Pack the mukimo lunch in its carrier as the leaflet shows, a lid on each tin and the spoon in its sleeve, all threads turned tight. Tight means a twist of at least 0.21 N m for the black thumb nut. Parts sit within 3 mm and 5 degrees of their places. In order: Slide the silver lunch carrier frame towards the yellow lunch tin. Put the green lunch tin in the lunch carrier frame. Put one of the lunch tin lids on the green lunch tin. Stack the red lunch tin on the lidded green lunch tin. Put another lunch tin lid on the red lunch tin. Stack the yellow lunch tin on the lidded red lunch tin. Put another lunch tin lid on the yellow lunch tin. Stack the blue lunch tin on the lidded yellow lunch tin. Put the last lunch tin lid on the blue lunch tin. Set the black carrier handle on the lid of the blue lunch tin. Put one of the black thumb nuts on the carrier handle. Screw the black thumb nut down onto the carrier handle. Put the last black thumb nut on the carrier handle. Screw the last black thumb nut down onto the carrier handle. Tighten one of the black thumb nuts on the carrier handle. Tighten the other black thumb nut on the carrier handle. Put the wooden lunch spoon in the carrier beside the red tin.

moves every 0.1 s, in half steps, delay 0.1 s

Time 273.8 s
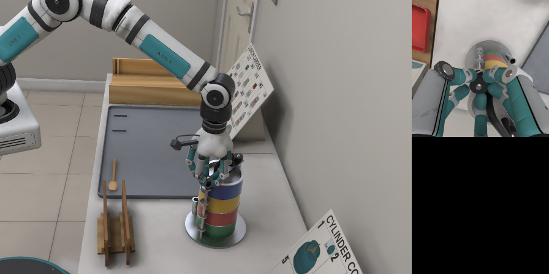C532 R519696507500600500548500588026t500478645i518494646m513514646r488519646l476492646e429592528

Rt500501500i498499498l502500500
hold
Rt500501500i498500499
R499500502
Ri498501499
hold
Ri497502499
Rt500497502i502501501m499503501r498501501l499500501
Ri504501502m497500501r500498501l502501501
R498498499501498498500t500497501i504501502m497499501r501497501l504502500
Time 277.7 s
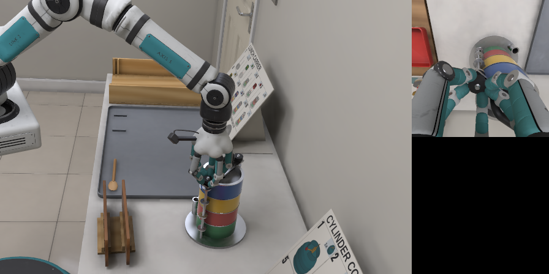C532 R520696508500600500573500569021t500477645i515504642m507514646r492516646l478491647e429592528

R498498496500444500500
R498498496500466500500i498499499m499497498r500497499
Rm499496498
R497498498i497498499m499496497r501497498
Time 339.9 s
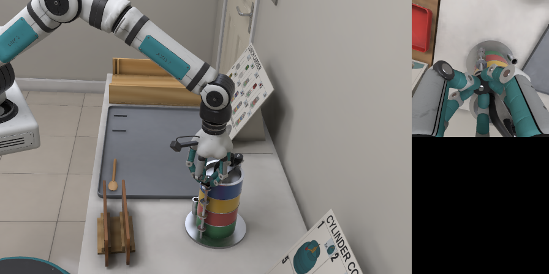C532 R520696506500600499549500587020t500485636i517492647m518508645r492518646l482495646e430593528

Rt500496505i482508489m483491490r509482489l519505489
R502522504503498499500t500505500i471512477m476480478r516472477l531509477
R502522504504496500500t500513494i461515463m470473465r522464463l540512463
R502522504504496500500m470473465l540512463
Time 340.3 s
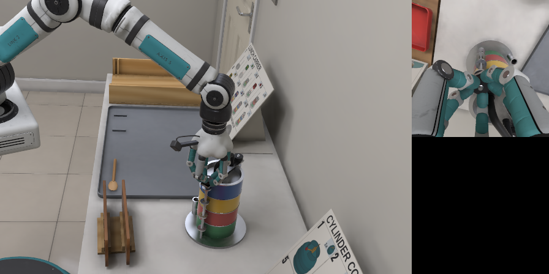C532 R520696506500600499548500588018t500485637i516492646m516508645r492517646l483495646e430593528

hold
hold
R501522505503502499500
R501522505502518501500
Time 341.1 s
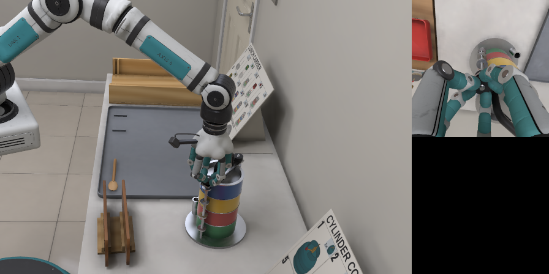C532 R520697506500600499567501575019t500486636i515490646m519504643r498518644l485499645e430593528

Rm467478467r515463466l539506465
hold
hold
hold
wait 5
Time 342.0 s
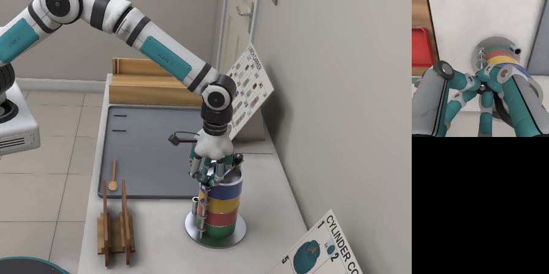C532 R520697506499600500572501569019t500487636i514488645m520499641r500519644l485500644e430593528

Rm467483471
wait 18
R499520509501500498500t500509497i466519468m468485475r512464470l536505469
Rt500505500i471517476m472490482r509469478l531504477
Rt500499503i478515483m476496489r505475485l524502484
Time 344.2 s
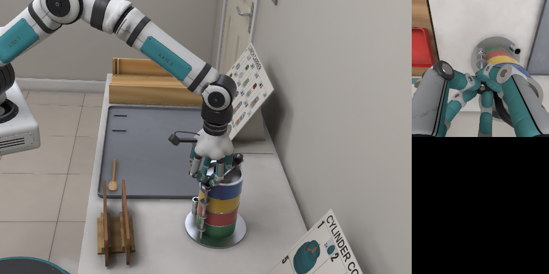C532 R520697506499600499573501569018t500487636i514488645m520498640r500518644l485500644e430593528

R499520509503492499500t500496505i483513488m479500494r502479490l519500489
R500522507503464499500t500494506i486512491m481503496r500482492l516500491
R499522506504440498500t500493507i489512493m483504498r500485494l514500493
R500522504504454498500t500492507i490510494m485504499r501487494l513501494
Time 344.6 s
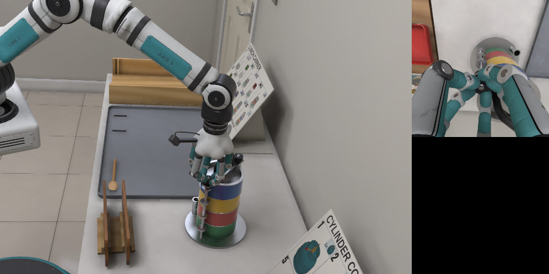C532 R520696506499600499565501576018t500485637i514488646m518500641r496518645l483498646e430593528

Rt500492507i491509494m487503498r503488494l513502493
Rt500491507i493508495m488503499r503489494l512503494
R503524502502498501500t500489507i495507496m489505499r503491495l510502495
Ri496506497m490506500r502492496l509502496
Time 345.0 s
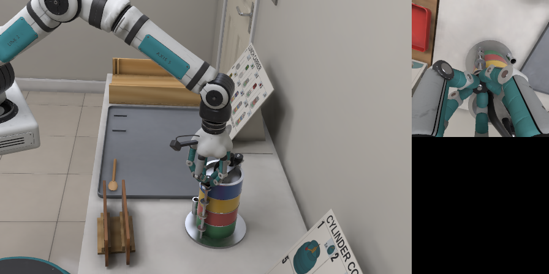C532 R519696507500600500549500587018t500485637i515490646m516503643r491517647l481495647e429593528

Rt500488508i497506498m491506501r501493497l508501497
R503524502t500491507i492507495m489500498r504490495l513503494
R503524502503498499500t500500502i479511485m481488487r513478484l526507483
Rt500510496i466515470m473477472r520468470l539511468
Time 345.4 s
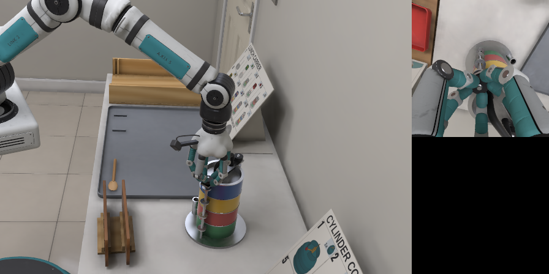C532 R520696507500600500548500588019t500484637i515491646m515508645r491517646l481495647e430593528

R503524502503496499500t500514493i463516464m471474466r523464463l542513461
hold
hold
R504522505502502501500r521464464l541511463
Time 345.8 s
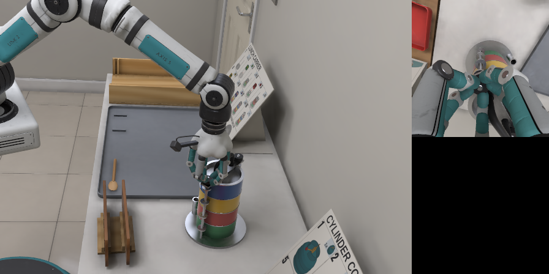C532 R520696507500600500547500588017t500485636i514492645m516505643r493517645l482496646e429592528

R504522505502518501500
R504522505503532499500
R502522504504538500500
R501522505504538500500
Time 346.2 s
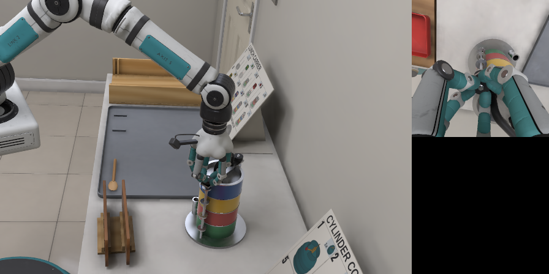C532 R520696506500600499561500579017t500486636i514489645m518500641r497518645l483499645e430593528

R501522505503526499500m468481470l540506464
hold
hold
Rm468484472r513463467
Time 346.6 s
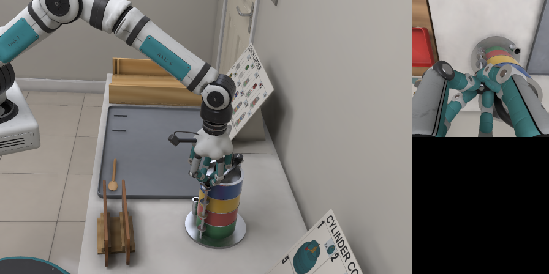C532 R520697506500600500572500569018t500487636i513488645m518497640r502518644l484501645e430593528

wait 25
R500522507503500499500t500507498i469518472m471489479r509467474l535503472
Rt500502502i476516481m475494487r505472482l528502481
Rt500497505i483514488m480500493r501479489l521500488
R500522507503494499500t500494506i487512491m482504496r498482492l517499491
R500522507503466499500t500492507i490511493m484506498r497485494l514498493
R500522507503440499500t500490507i492510495m486507500r496487496l512498494
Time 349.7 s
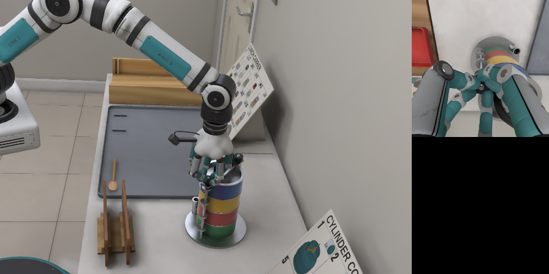C532 R520696506499600500571500570018t500486637i514488645m518498640r500518644l483500646e430593528

R501524505501454498500t500489507i494509496m488508501r497489496l511498495
Rt500490507i495508496r500490496l511500495
R503524502503496499500t500491507i494508496l513502494
Rt500493506i491508494m488503498r505488494l516503492
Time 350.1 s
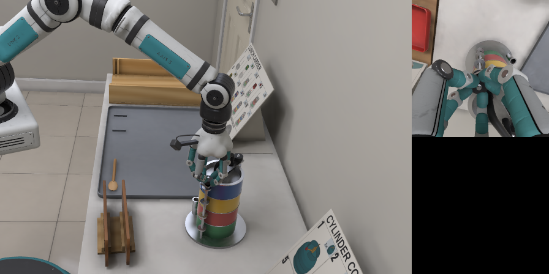C532 R520696507500600500549500587018t500484638i514490645m515502642r492517646l480495647e430593528

Rt500494506i490508494m488502498l516504492
Rt500496504i486509491m486499495r508484490l520505489
Rt500505500i474513480m478488485r515473479l533509477
R505524503503496499500t500514493i464517465m472480471r522465464l543511462
R505524503503494499500m471479471r522464464
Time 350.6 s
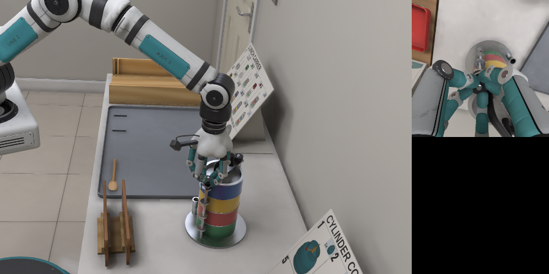C532 R519696507500600500548500587017t500484638i513491645m515502642r492517645l481496647e430593528

Rm471480470l543511462
Rl542510462
R505524503500502500500
R504524505500516500500
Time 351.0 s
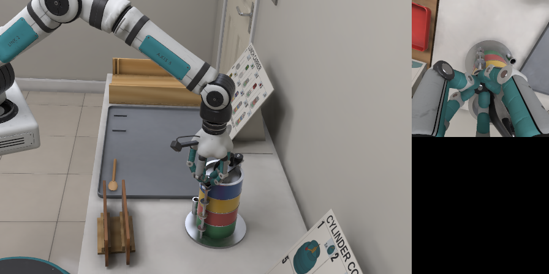C532 R520696507500600500548500588017t500486637i513489645m517500641r495517645l482498646e430593528

R504524505503530499500
R501522505503538499500m469482471l541506464
R501522505501536498500
R500522507501522498500
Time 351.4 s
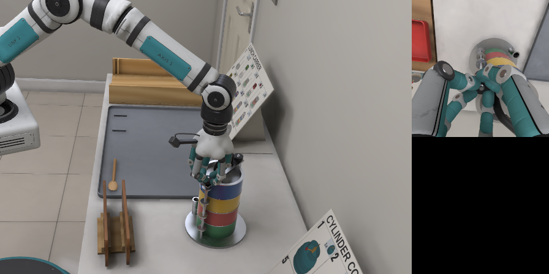C532 R520696506499600500567500574018t500487636i512487644m518497640r503518643l484502644e430593528

R500522507503508499500m468486473r510463468l539502465
R499522509503502499500m468487474r507464471l539501466
hold
hold
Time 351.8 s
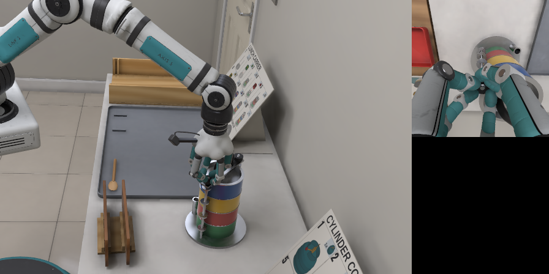C532 R520696506500600500572500569019t500486636i511486644m519495639r507518641l485504644e430593528

hold
hold
hold
hold
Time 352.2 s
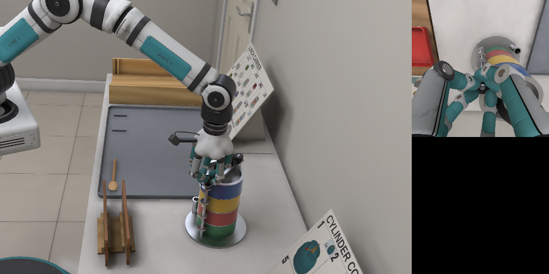C532 R520696506500600500572500569019t500487636i511485644m519495639r508518641l486504644e430593528

hold
hold
hold
hold
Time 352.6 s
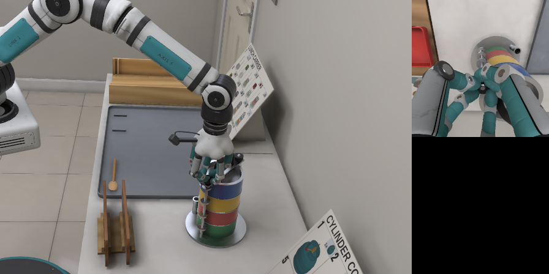C532 R520696506500600500572500569019t500487636i511485644m519495639r508518641l486504644e430593528

R499522506
hold
hold
hold
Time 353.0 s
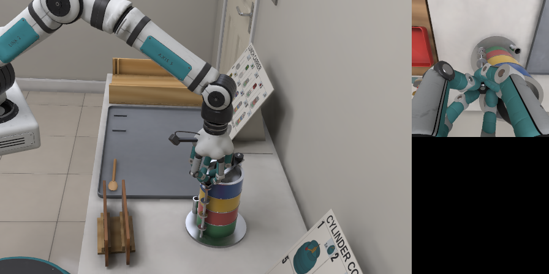C532 R520697507500600500572500569019t500487636i510485644m519495639r509518640l486505643e430593528

hold
hold
hold
hold
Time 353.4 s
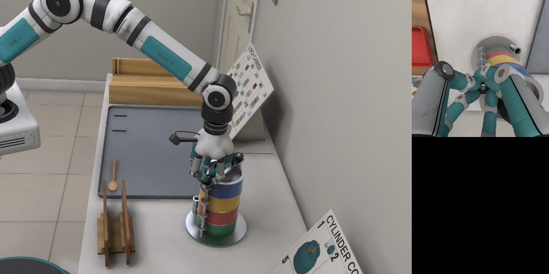C532 R520697507500600500572500569019t500487636i510485644m519495639r509518640l486505643e430593528

hold
hold
hold
hold
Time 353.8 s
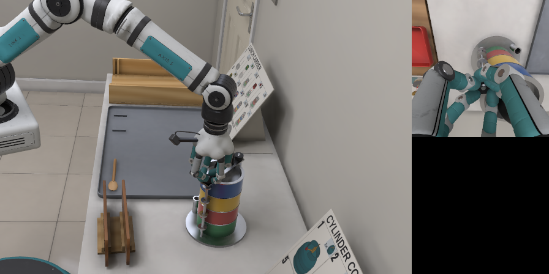C532 R521697507500600500572500569020t500487636i510485643m519494638r510518640l487506643e430593528

hold
hold
hold
Rl536497468
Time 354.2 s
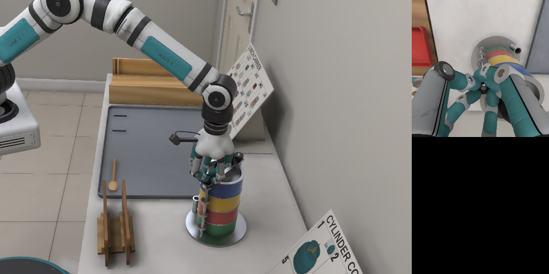C532 R521697507500600500572500569020t500487636i510485643m519494638r511518639l487507643e430593528

hold
hold
hold
hold
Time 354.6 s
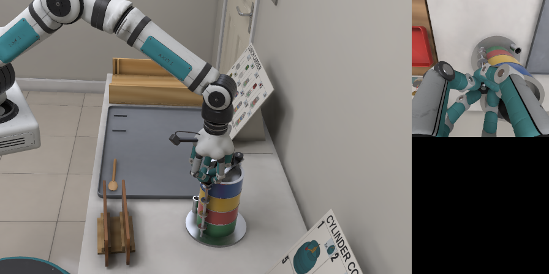C532 R521697507500600500572500569020t500487636i510485643m519494638r511517639l488507642e430593528

Rt500506497i479512484m482490486r504478485l522501485
R496520502501502498500t500501500i498502499m498499499r500498499l502500499
R496520502500500500500t500499500i500501500m500501500r499500500l500499500
R496520502500492500500t500500501i500501500m500501501r499500501l500499500
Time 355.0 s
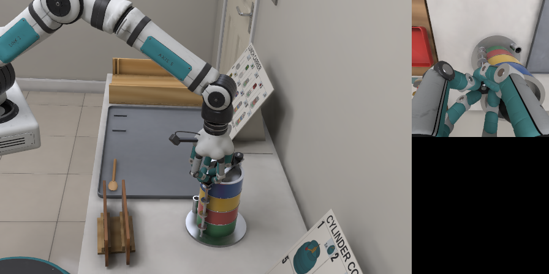C532 R521697507500600500573500568021t500487636i511483644m519493637r512518639l487508643e430593528

R496520502501464498500t500500501m500500501
R496520502501440498500t500500501
R496520502500452500500
Rm497500500l502500499
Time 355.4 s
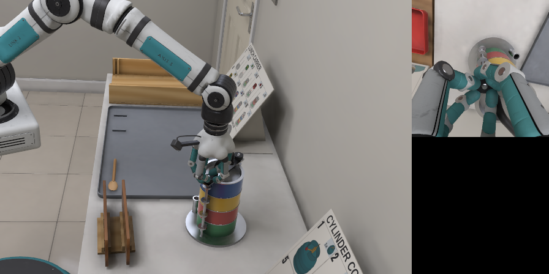C532 R521696507501600502553498585022t500487636i512482645m523494638r507519641l486507643e430593528

R491522504i497503499m495499500r506498498
Ri496504498m494499499r507498497l501500500
Rt500498500i498503498m494500499r506499497l499499500
R491520504t500494501i502503498m496503500r505503497l495498500
R491516504t500481507i513504500m497519505r492509501l485491502
R491512504t500478509i519503501m497532507r482513504l483487504
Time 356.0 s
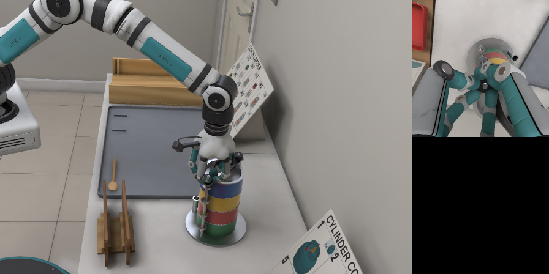C532 R521697507501600503551497586023t500485636i513482644m523495638r506519641l486506643e430593527

R494508506i517505502m500536507r479516504l486487503
R499506506t500493504i510503502m501532505r474513506
R499498502m500514502r480510504l496496501
R497492501i501501501m499499501r487503502l498498500
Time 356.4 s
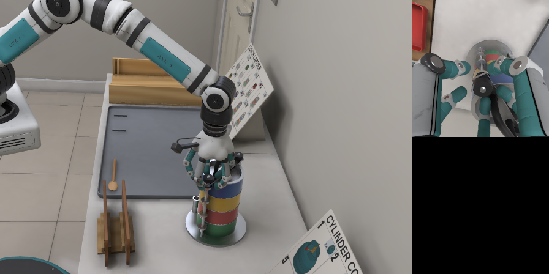C532 R520698507500600502549498587056t500463645i531488646m521530645r485531644l469492646e430593528

R497490501t500501500m499493500r496497501l499498500
R497488501t500502500m499494500r504494500l500499500
R498488499m499497500r507494500
R498490499t500502500
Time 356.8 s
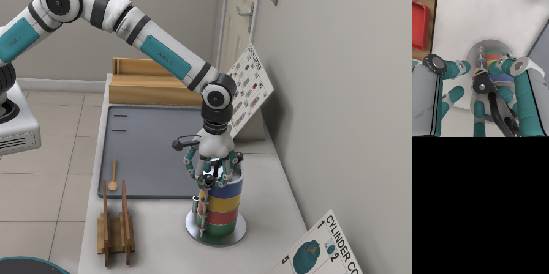C532 R520696508500600501548499588059t500464646i532489646m521529646r475532647l468490646e429592528

R498490499
R497488501
R497488501
R497490501
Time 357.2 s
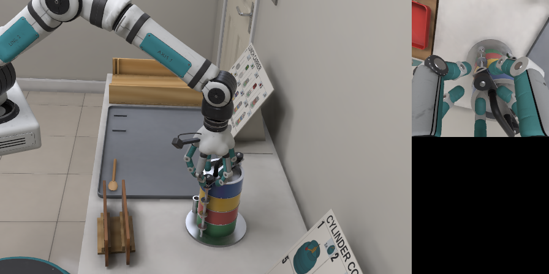C532 R521694507500600501548499588053t500466646i532489646m520528646r480528647l468490646e429592528

R497492501
hold
hold
hold
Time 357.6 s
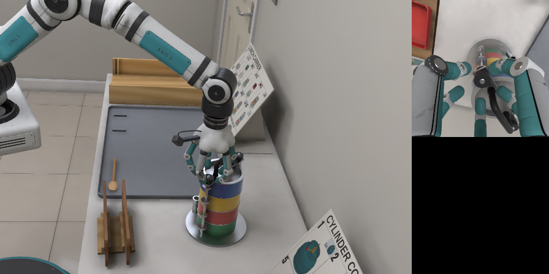C532 R520693507500600501548499588052t500466646i532489646m520528646r480528647l468490646e428591528

R498504503499498502500t500503500i497501500m499498500r502497500l503501500
R497510505t500504500i496502500m498496500r503496500l504501500
R497516505t500504500i496502500r503496500l504501500
R496516502498500499500t500504500i496502500m497496500r503496500l504501500
Ri496501499m498497499r502496499l504501499
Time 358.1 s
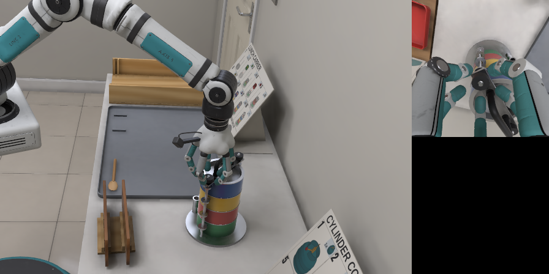C532 R520695508499600500547500588045t500470646i529491647m518525646r482525647l471491646e429592529

R497502501t500513495i482506492m489485492r511485492l518506492
Rt500501500i499500500m499499500r500499500l501500500
Rt500506498i492503497m495493497r505493497l508502497
Rt500496503i506498503m505507504r496506504l493498504
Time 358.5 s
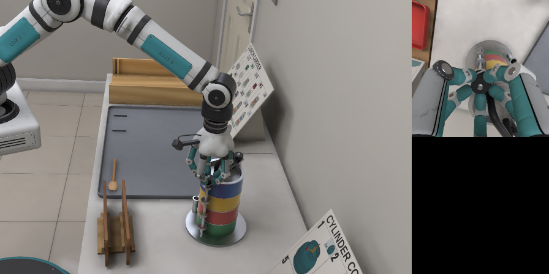C532 R520697508500600500547500588025t500478644i520494644m512516643r489516643l481494643e430592529

Rt500501502
Rt500501502m504506503l494498502
Rt500504501
Rt500505500r499501500
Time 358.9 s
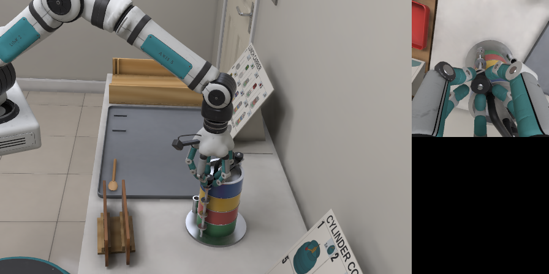C532 R520697508500600500547500588034t500477647i525492646m516522646r485521647l475492647e430592529

Rt500506500
Rt500505497i494502497m496495497r504494497l506502498
R497498501t500513492i482506491m489485491r512484490l518506491
Rt500520486i473509483m483476483r518476482l527509483
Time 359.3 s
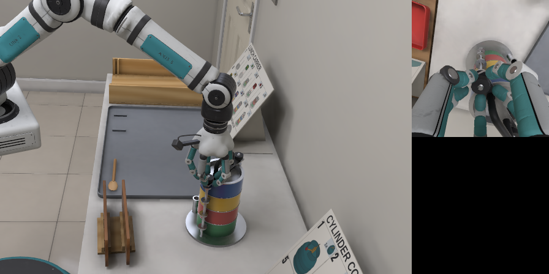C532 R520696508500600500547500588028t500481647i522493645m514520645r486518645l477492645e430592529

R499496502t500521486i475508484m485479484r516479483l524508484
Ri477507485m486482486r515480484l521506487
R499494502501502498500i477506485
R499494502501514498500
R499494502500528500500
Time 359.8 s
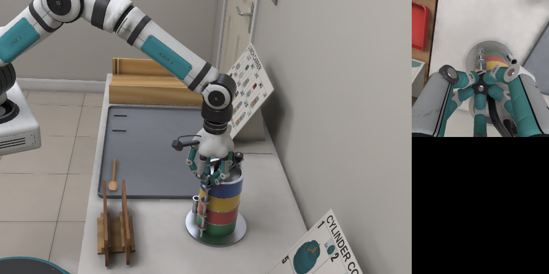C532 R520697508500600500548500588020t500483645i518495643m511515643r489514643l482495643e430593529

R499494502500534500500
R498494503500532500500
R498494503500522500500m483484486r512479485l520503487
hold
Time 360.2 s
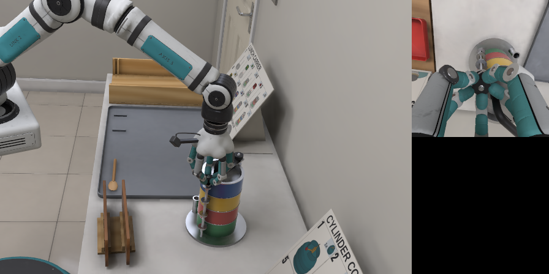C532 R520697508499600500565500576020t500483645i518493643m514513643r492516643l483496642e430593529

Ri478509485m481485486r510478485l520502488
hold
hold
hold
